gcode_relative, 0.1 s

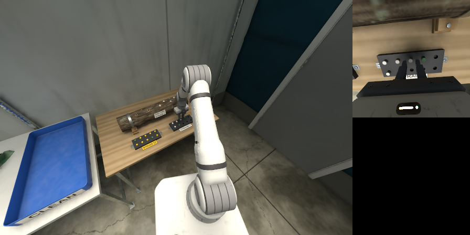R 648 -7 55, 0 0 -100, 36 -93 0, 23. Camera 1 138 793, 66 -11 -75, -16 -99 0

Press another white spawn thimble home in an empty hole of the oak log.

G4 P0
